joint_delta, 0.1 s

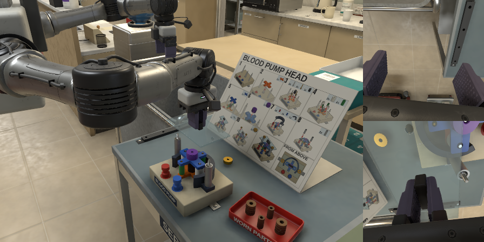R joints 104 66 -108 109 93 -83 -58, 478 -373 153, 0 0 -100, -98 -18 0, 13. L joints 97 14 -84 89 97 -98 75, 520 -8 250, 0 0 -100, 0 -100 0, 94. Torso joints 320. Base. Camera 156 -1045 563, 33 81 -48, 92 -38 -1

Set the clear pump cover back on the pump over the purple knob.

R525572494522498474452487 L498500499501498501501500 T502 B500500500
